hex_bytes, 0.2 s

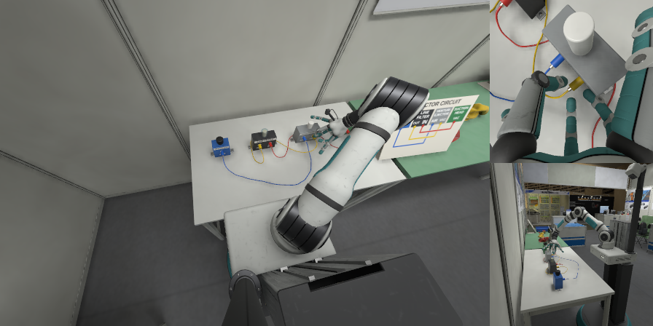R 409 708 591, -55 83 10, 83 54 12, 34, tips 0 -23 146, 112 -37 129, 19 21 148, -14 18 146, -111 -36 131. Base. Camera 777, 0 86 51, 100 0 0

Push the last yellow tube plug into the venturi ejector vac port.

7F77656D9800800800CA28008008008008008007E57EF7F6800800800800800800800800800
